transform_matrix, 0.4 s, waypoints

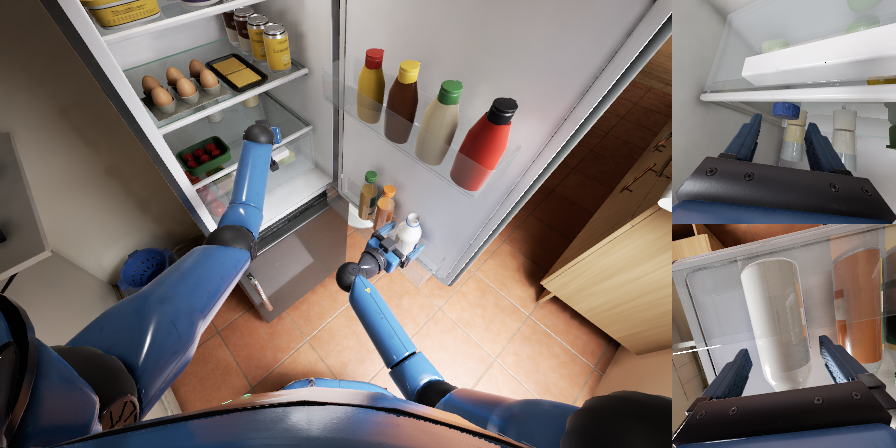R 553 -162 104, 70 -68 -21, 70 71 0, 94. L 860 289 200, 80 19 -57, -23 97 0, 61. Camera 103 5 801, 57 4 -82, 7 -100 0
right matrix: -0.147 0.700 0.699 0.553 0.147 0.714 -0.684 -0.162 -0.978 0.002 -0.208 0.104; gripper: 0.094
left matrix: -0.550 -0.234 0.802 0.860 -0.134 0.972 0.191 0.289 -0.824 -0.002 -0.566 0.200; gripper: 0.061

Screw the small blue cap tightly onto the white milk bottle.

right matrix: -0.147 0.698 0.700 0.573 0.147 0.716 -0.683 -0.183 -0.978 0.002 -0.208 0.100
left matrix: -0.550 -0.233 0.802 0.871 -0.135 0.972 0.190 0.292 -0.824 -0.004 -0.567 0.185; gripper: 0.056
